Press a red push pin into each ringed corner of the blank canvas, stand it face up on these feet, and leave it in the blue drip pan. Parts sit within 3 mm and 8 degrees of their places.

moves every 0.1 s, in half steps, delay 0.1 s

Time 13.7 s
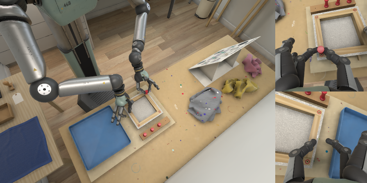C563 R498716322527583451438476425025t500478645i523603629m500521647r477603629e419628315 L526713359534575443408513462007t500513644i523422645m500488646r477422645e517650480

L497510505
L499508502
L499508502
L497508501
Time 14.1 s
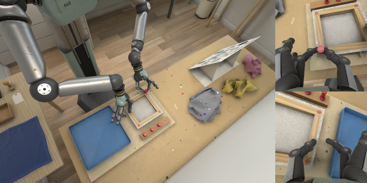C563 R498716321527583451438476425025t500478645i523603629m500521647r477603629e419628315 L526715361534575443408513462007t500513644i523422645m500488646r477422645e518649481

L497510501502500501500
hold
hold
L499504502
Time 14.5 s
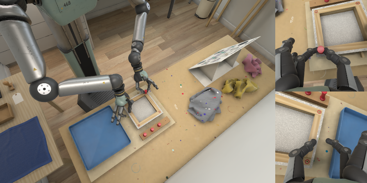C563 R498715322527583451438476425025t500478645i523603629m500521647r477603629e419628315 L526716361534575444408513462007t500513644i523422645m500488646r477422645e517649481

hold
hold
R499500502 L498508504
R497502501 L497514505
